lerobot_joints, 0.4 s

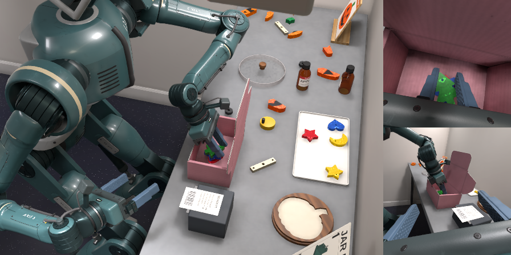R joints -31 25 38 129 -58 80 -95, 281 -243 164, 38 92 -7, 84 -32 43, 110. L joints 74 23 -100 122 -142 94 107, 400 46 42, 53 4 -84, 9 -100 0, 30. Torso joints 261. Base. Camera 662 -921 1127, -24 66 -71, 94 35 1
{"right_j1.pos": -31.3, "right_j2.pos": 25.0, "right_j3.pos": 37.7, "right_j4.pos": 128.9, "right_j5.pos": -58.2, "right_j6.pos": 79.7, "right_j7.pos": -94.6, "right_grip.pos": 100, "left_j1.pos": 74.1, "left_j2.pos": 23.1, "left_j3.pos": -99.7, "left_j4.pos": 122.4, "left_j5.pos": -142.0, "left_j6.pos": 94.1, "left_j7.pos": 106.9, "left_grip.pos": 28, "t1.pos": 261.2, "forward.pos": 0.0, "left.pos": 0.0, "turn_left.pos": 0.0}

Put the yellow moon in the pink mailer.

{"right_j1.pos": -31.3, "right_j2.pos": 25.0, "right_j3.pos": 37.7, "right_j4.pos": 128.9, "right_j5.pos": -58.2, "right_j6.pos": 79.7, "right_j7.pos": -94.7, "right_grip.pos": 100, "left_j1.pos": 74.0, "left_j2.pos": 23.0, "left_j3.pos": -99.7, "left_j4.pos": 122.5, "left_j5.pos": -142.1, "left_j6.pos": 94.3, "left_j7.pos": 107.1, "left_grip.pos": 37, "t1.pos": 261.3, "forward.pos": -0.1, "left.pos": -0.1, "turn_left.pos": 0.0}
